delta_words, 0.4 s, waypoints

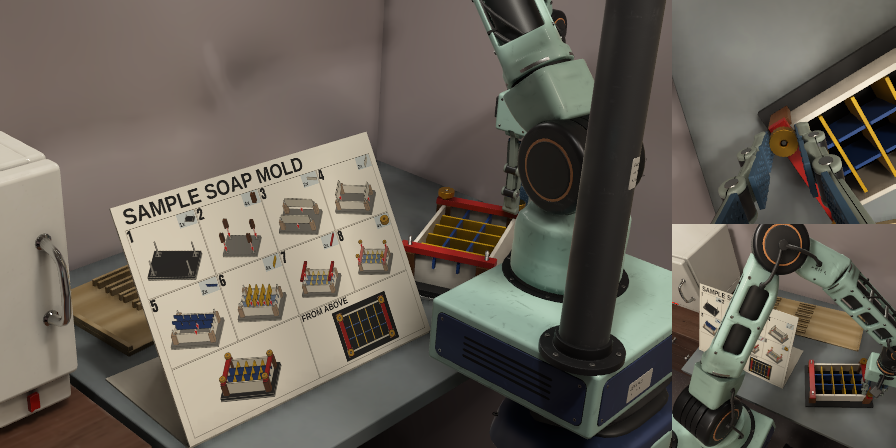R 317 693 1564, -1 100 0, -64 0 -77, 25. Base. Camera 796, 1 43 90, 100 -3 0

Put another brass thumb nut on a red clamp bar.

R right 1 up 1 away 1 cw 50 close 6 B500500500
